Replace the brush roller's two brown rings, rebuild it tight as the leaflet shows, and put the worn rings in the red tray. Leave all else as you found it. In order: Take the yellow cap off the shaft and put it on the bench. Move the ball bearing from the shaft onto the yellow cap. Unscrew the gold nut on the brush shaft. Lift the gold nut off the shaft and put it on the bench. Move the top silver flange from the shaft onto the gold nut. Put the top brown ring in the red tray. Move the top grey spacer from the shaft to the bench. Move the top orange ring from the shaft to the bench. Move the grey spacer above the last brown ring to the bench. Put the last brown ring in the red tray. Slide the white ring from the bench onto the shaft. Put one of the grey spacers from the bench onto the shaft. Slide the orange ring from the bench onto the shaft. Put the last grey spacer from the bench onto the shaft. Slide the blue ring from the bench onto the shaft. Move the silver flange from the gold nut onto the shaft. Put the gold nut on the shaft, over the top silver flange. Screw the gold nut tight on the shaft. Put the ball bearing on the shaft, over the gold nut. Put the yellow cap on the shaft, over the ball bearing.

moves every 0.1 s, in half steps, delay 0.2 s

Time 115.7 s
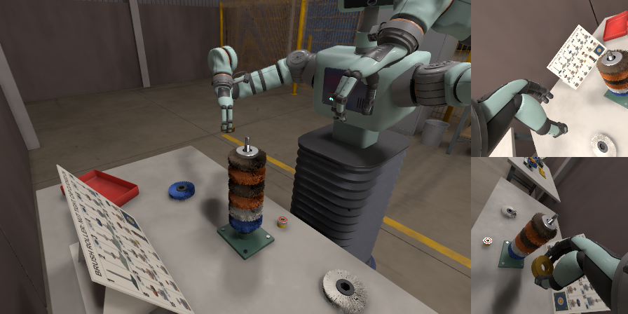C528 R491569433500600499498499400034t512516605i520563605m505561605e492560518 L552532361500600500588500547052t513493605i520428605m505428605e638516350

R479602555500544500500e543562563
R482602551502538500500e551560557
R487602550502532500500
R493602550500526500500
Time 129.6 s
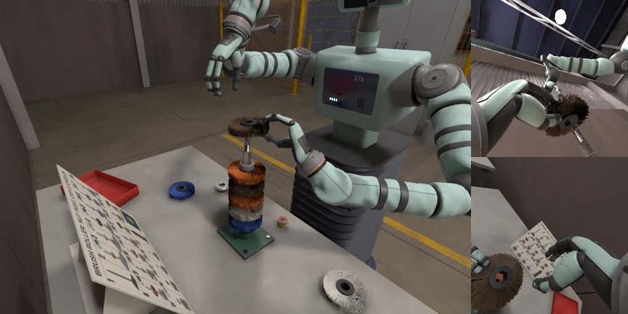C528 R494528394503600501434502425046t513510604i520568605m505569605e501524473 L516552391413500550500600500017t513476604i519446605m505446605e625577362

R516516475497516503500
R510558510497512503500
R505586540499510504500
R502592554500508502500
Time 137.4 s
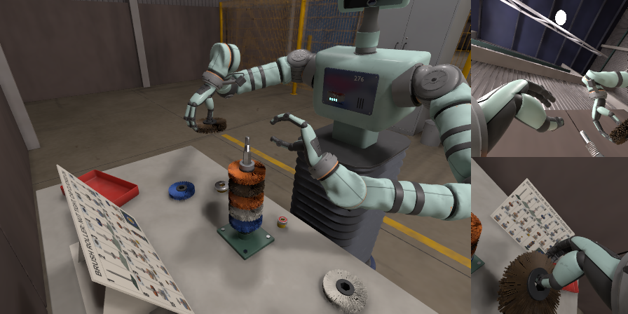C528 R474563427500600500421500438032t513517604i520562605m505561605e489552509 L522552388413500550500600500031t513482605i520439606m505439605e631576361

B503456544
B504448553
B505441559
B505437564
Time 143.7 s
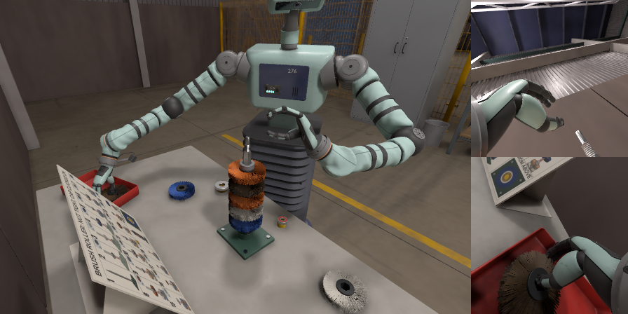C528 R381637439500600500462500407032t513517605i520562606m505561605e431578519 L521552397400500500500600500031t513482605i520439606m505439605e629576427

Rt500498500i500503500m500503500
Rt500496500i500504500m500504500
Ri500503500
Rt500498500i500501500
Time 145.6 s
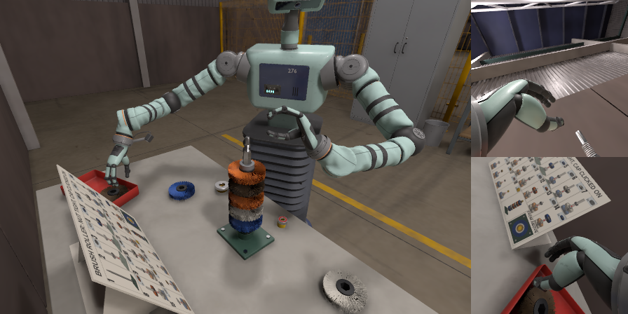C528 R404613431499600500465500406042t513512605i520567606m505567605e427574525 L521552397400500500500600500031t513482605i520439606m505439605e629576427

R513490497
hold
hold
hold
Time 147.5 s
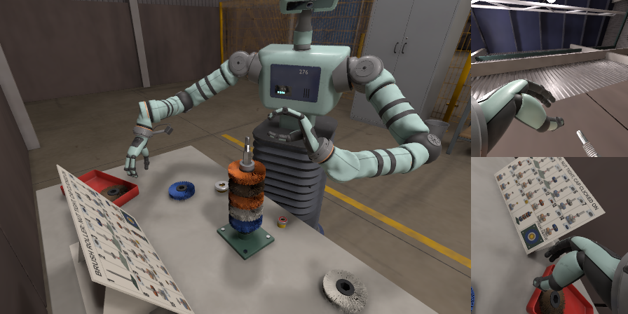C528 R419608438500600500455500411042t513512605i520567606m505567605e441574529 L521552395401500513500600500031t513482605i520439606m505439605e632576414

B504564435
B503563437
B503561440
B503555446
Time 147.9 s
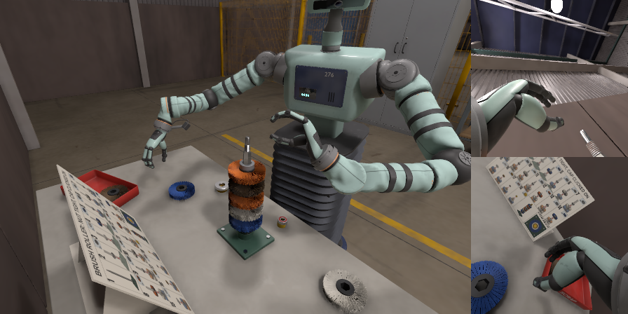C528 R430608453500600500439500421042t513512605i520567606m505567605e468574538 L522552391405500531500600500031t513482605i520439606m505439605e634576389

B502546453
R497500503 B501537463
B500526474
B500514486
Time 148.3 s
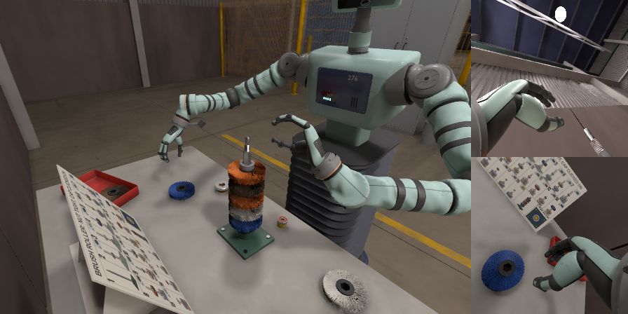C528 R441608462500600500427500431042t513512605i520567606m505567605e493574541 L523552386411500546500600500031t513482605i520439606m505439605e632576367

hold
hold
hold
hold
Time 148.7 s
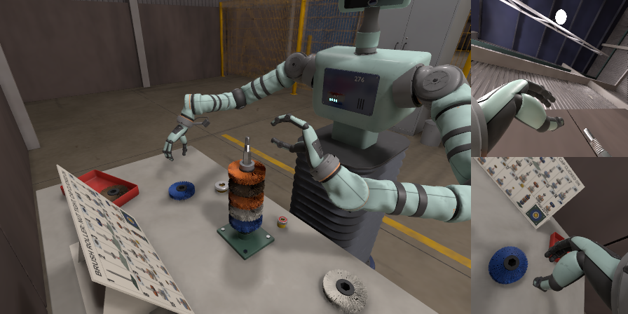C528 R443608465500600500425500434042t513512605i520567606m505567605e501574541 L522552386413500549500600500031t513482605i520439606m505439605e631576360

hold
R521476480t500497500i500502500m500502500 L511532498t500498500i500501500m500501500
R537456463t500495500i500505500m500505500 L512570501t500499500
R551438448500498500500 L514600501500502500500
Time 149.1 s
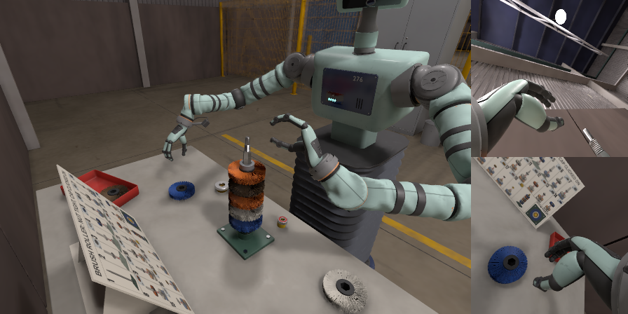C528 R443608465500600500425500434042t513512605i520567606m505567605e501574541 L522552386413500549500600500031t513482605i520439606m505439605e631576360

R562426436 L518614502500504500500i500501500
R567422431500496500500m500501500 L516604502
R567422431500496500500 L512580501
R567422431500494498500 L508542502
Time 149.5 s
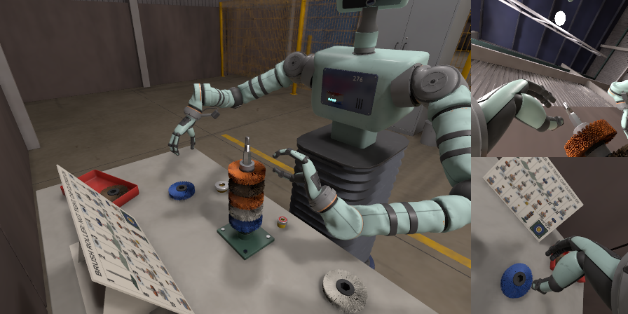C528 R455594452499600500425500433051t513508605i520572606m506572605e498571536 L525575386413500550500600500028t513481605i520440606m505440605e632583365

R565420431500494498500
R565420431500494500500 L502498500
R567422431498492500500e483462420
R566422433498494500500e488458417
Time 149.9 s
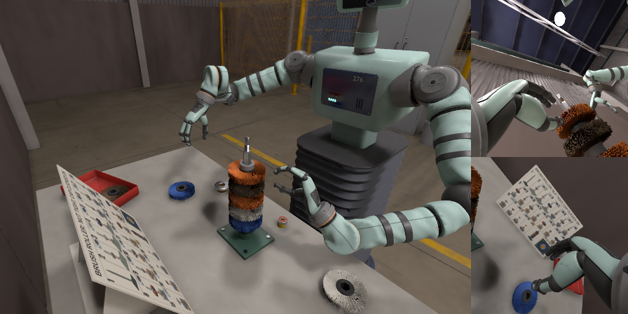C528 R469578436499600501428500430052t513507605i520572606m506572605e492564523 L526584386414500550500600500028t513481605i520440605m505440605e631587368

R566422433500494500500e493448414
R566422433e497440413
R564424435498496498500e504440417
R554436444
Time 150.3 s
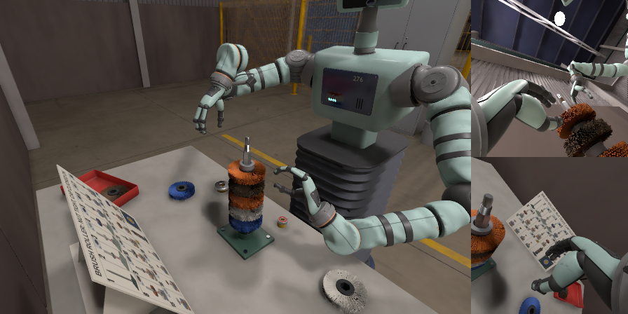C528 R481563423499600500431500427052t513507605i520572606m506572605e488554505 L526584386414500550500600500028t513481605i520440605m505440605e632587368

R540450460500498500500
R523472481
hold
hold
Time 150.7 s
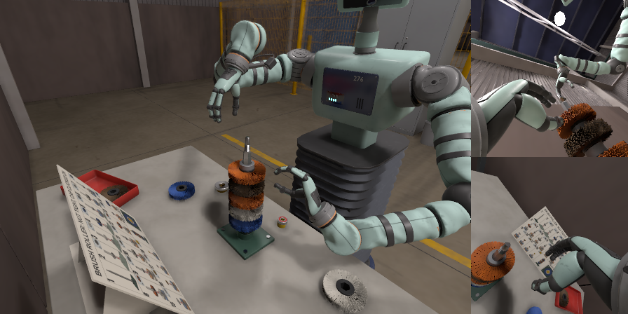C528 R493549410500600501433501426052t513507605i520572606m506572605e490541490 L526584386414500550500600500028t513481605i520440605m505440605e632586368

hold
hold
hold
hold
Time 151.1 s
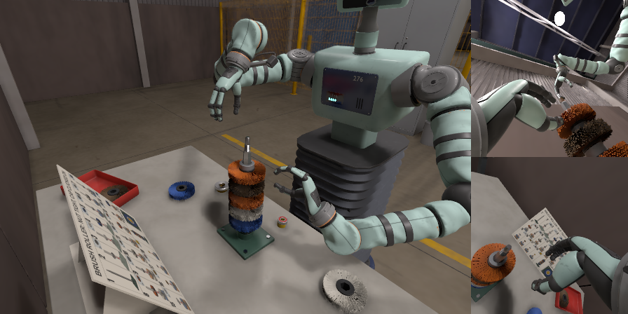C528 R494549410500600501433500426052t513507605i520572606m506572605e490540489 L526584386414500550500600500028t513481605i520440605m505440605e632586368

R502496502
hold
R501496504
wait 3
R525504479 L481496510
R547510455 L461496518
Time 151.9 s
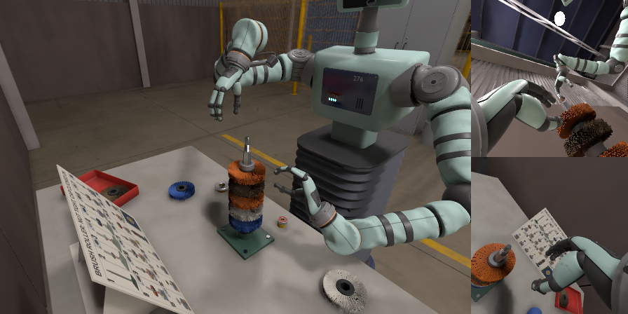C528 R493549410500600500433500426052t513507605i520572606m506572605e490540490 L526584386414500550500600500028t513481605i520440605m505440605e632586368

R558512443e528506441 L456498521
R559520446498500500500e529514443 L463498520
R540540468e519530471 L478496516
R514558491e509548496
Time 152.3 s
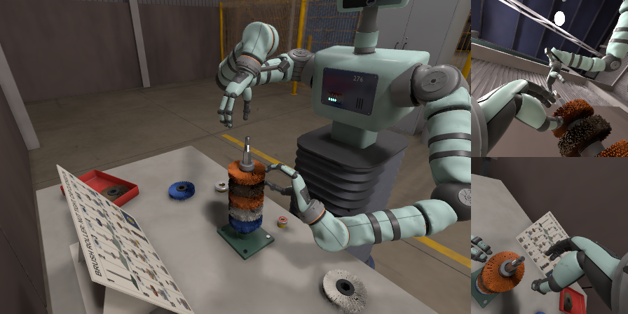C528 R501551401500600501433501426052t513507605i520572606m506572605e493540481 L519584389414500551500600500028t513481605i520440605m505440605e625587370

R502562502e506554510
R501558504
R501534504
hold
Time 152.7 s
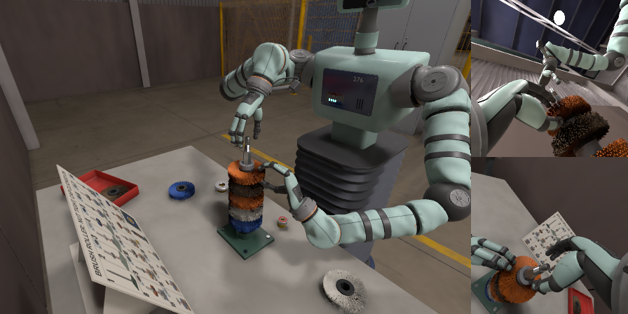C528 R506563397500600500433500426052t513507605i520572606m506572605e496548478 L517584391414500550500600500028t513481605i520440605m505440605e622588370

R502498502
hold
Lt500497500i500503500m500503500
Lt500495500i500506500m500505500
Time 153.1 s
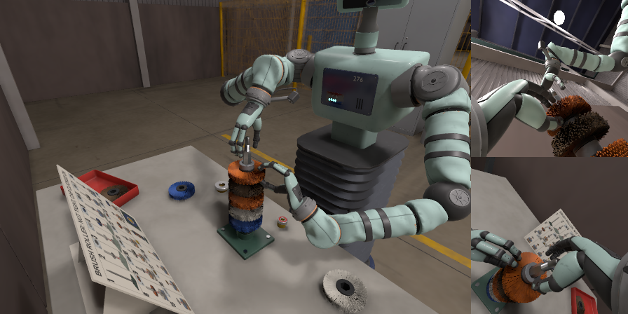C528 R506568397500600500433500426052t513507605i520572606m506572605e497552479 L517584391414500550500600500028t513481605i520440605m505440605e622588371

Lt500495500m500505500
Lt500501500i500506500m500505500
Lt500496499i500503499m500502499
Lt501486496i499506498m500505498
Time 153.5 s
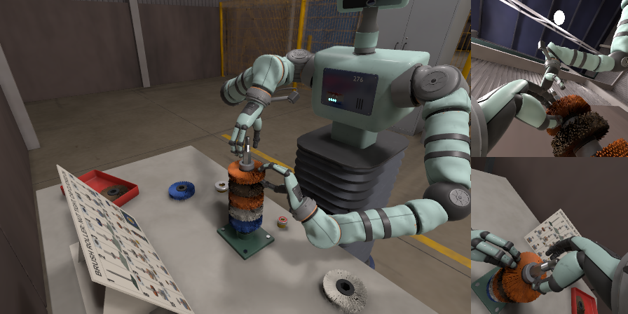C528 R506568397500600500433500426052t513507605i520572606m506572605e497552479 L517584391414500550500600500021t513479605i520445606m505445605e622588371

Lt502476492i499508497m500508496
Lt503475491i498510496m499510495
Li498512496m499511495
hold
